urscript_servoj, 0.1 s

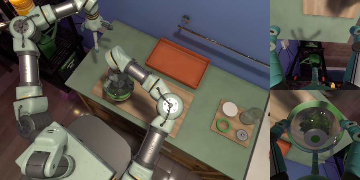R joints 103 -6 -89 84 -113 110 129, 428 130 195, 0 1 -100, -26 97 1, 130, tips 0 -73 146, 63 37 145, -62 37 146. L joints 121 47 -117 76 -106 111 -149, 547 378 244, 0 0 -100, -73 -68 0, 142, tips 0 91 141, 79 -45 141, -79 -45 142. Torso joints 276. Base. Camera 148 -160 1070, 31 21 -92, 62 -79 3
servoj([1.7984, -0.0970, -1.5585, 1.4603, -1.9661, 1.9151, 2.2495]) # right
rq_move(22) # right
set_thumb([0.000, -0.073, 0.146]) # right
set_index([0.063, 0.037, 0.145]) # right
set_middle([-0.062, 0.037, 0.146]) # right
servoj([2.1093, 0.8174, -2.0507, 1.3280, -1.8442, 1.9408, -2.5939]) # left
rq_move(0) # left
set_thumb([0.000, 0.091, 0.141]) # left
set_index([0.079, -0.045, 0.141]) # left
set_middle([-0.079, -0.045, 0.142]) # left
set_torso([0.276])
set_base([0.000, 0.000, 0.0000])

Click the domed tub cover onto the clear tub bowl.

servoj([1.8157, -0.1012, -1.5568, 1.4530, -1.9566, 1.9293, 2.2396]) # right
rq_move(34) # right
set_thumb([0.000, -0.070, 0.147]) # right
set_index([0.061, 0.034, 0.147]) # right
set_middle([-0.060, 0.035, 0.148]) # right
servoj([2.1121, 0.8189, -2.0506, 1.3314, -1.8448, 1.9419, -2.5929]) # left
set_middle([-0.079, -0.045, 0.141]) # left
set_base([0.000, 0.000, 0.0005])
